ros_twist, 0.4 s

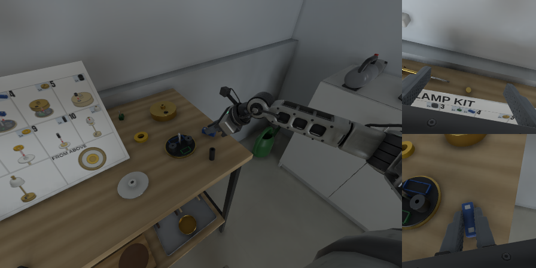R 530 -227 826, 53 47 -71, 66 -75 0, 17. L 608 299 1139, 74 19 -64, 25 -97 0, 110. Base. Head -21 44. Camera 116 -30 1234, 67 -26 -69, -37 -93 0

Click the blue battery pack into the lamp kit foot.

right_twist: {linear: {x: -0.001, y: 0.015, z: 0.065}, angular: {x: 0.00, y: 0.00, z: 0.27}}
right_gripper: {position: 0.009}
left_twist: {linear: {x: 0.000, y: 0.000, z: 0.000}, angular: {x: 0.00, y: 0.00, z: 0.00}}
left_gripper: {position: 0.110}
cmd_vel: {linear: {x: 0.000, y: 0.000}, angular: {z: 0.000}}
head: {pan: 0.00, tilt: 0.00}
